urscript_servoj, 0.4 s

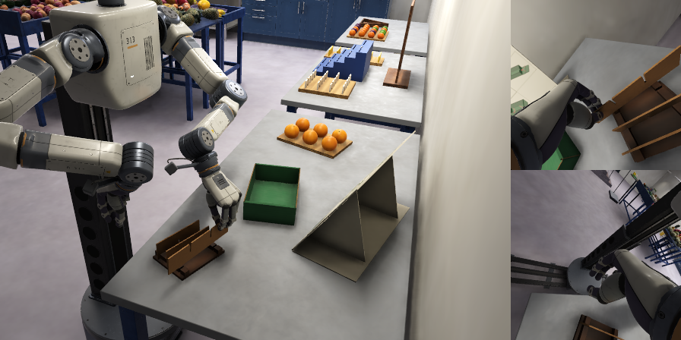R joints 25 81 -48 119 102 -95 -125, 265 -365 986, 0 0 -100, -93 37 0, 18, tips 15 30 124, 24 63 126, 6 63 126, -10 40 66, -21 39 60. L joints 55 -9 -86 76 20 -74 67, 485 -219 936, 0 0 -100, -93 36 0, 0, tips 15 -39 124, 23 -54 125, 6 -52 125, -9 -40 59, -21 -39 54. Torso joints 828. Base. Camera 862 -1040 1624, -29 82 -50, 94 35 4
servoj([0.4438, 1.4096, -0.8442, 2.0712, 1.7861, -1.6649, -2.1731]) # right
rq_move(208) # right
set_thumb([0.015, 0.030, 0.124]) # right
set_index([0.024, 0.063, 0.126]) # right
set_middle([0.006, 0.063, 0.126]) # right
set_ring([-0.010, 0.040, 0.066]) # right
set_little([-0.021, 0.039, 0.060]) # right
servoj([0.9587, -0.1633, -1.4980, 1.3281, 0.3543, -1.2993, 1.1716]) # left
rq_move(255) # left
set_thumb([0.015, -0.039, 0.124]) # left
set_index([0.023, -0.054, 0.125]) # left
set_middle([0.006, -0.052, 0.125]) # left
set_ring([-0.009, -0.040, 0.059]) # left
set_little([-0.021, -0.039, 0.054]) # left
set_torso([0.828])
set_base([0.000, 0.000, 0.0000])

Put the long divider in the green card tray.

servoj([0.6424, 1.0395, -0.8938, 1.9122, 1.7055, -1.8358, -1.9708]) # right
rq_move(209) # right
set_thumb([0.015, 0.031, 0.124]) # right
set_index([0.024, 0.064, 0.125]) # right
servoj([1.0515, 0.0187, -1.4548, 1.5896, 0.4504, -1.4445, 1.2214]) # left
set_thumb([0.016, -0.051, 0.120]) # left
set_index([0.023, -0.050, 0.124]) # left
set_middle([0.005, -0.046, 0.122]) # left
set_ring([-0.010, -0.041, 0.056]) # left
set_little([-0.021, -0.040, 0.052]) # left
